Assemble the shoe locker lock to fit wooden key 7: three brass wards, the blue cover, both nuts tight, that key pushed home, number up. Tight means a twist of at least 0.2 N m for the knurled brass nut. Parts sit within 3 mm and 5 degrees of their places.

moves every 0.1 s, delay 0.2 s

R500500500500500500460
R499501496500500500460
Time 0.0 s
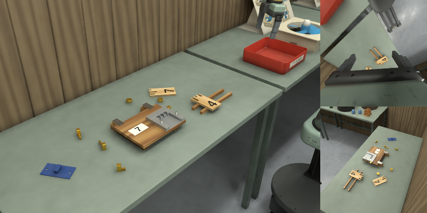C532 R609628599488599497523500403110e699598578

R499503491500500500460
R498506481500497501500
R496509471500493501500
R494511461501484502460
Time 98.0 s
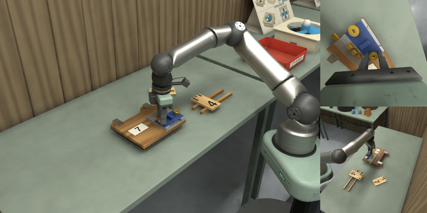C532 R501684519500600500528500404026e572620575

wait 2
R500500500500522500500
R500500500500544500500
R500500500500551500500e506483490
R500500500500551500500
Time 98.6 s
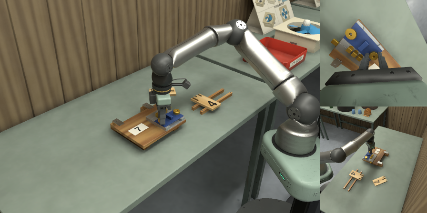C532 R501684519500600500515500401026e573618574

R500500500500551500500
R500500500500551500500e505483487
R500500500500551500500
R500500501500551500500
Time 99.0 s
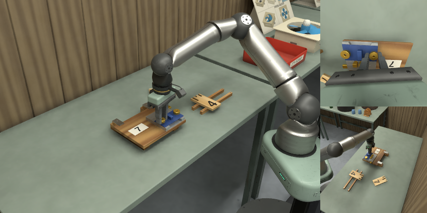C532 R501684519500600500433500426026e576610569

R500500501500551500500
R500500501500551500500e505486484
R501500501500551500500
R501500501500551500500
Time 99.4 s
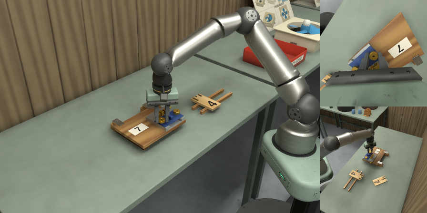C532 R501684519499600500400499495026e578602562

R501500501500552499500
R501500501500551499500e503489483
R501500501500551499500
R501500500500551499500
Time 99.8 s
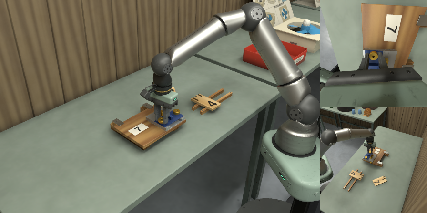C532 R501684519499600500427500568026e580596554

R501500500500551499500e502492484
R501500500500551499500
R501500500500551499500
R501500500500552500500e502494486
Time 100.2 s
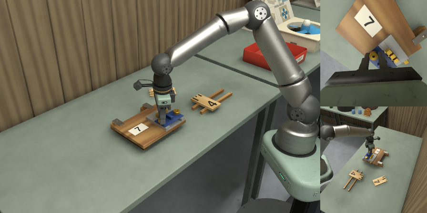C532 R502684519500600500496500600026e581591546

R501500500500551500500
R501500500500551499500
R501500500500551499500
R501500500500551500500
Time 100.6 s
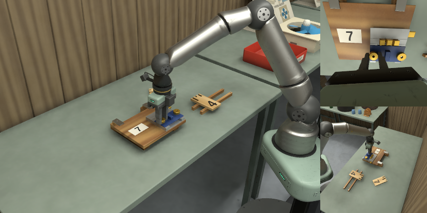C532 R502684519499600500568500573026e582589539

R501500500500551500500e501497489
R501500500500549500500
R501500500500540500500
R501500500500528500510
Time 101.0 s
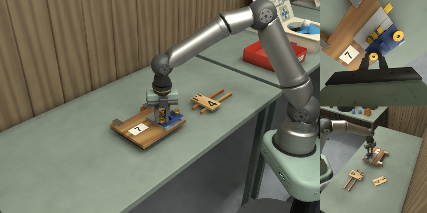C532 R501684519500600500600500503026e583587533

R501500500500515500500
R500500500500505500500
hold
R500500499500496500500
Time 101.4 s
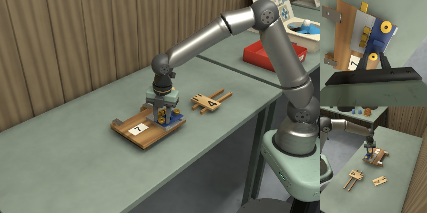C532 R502684519500600500595500468036e583586530

R500500500500476500500
R500500500500456500500e499503513
R500500501500448500500
R500500501500446500500
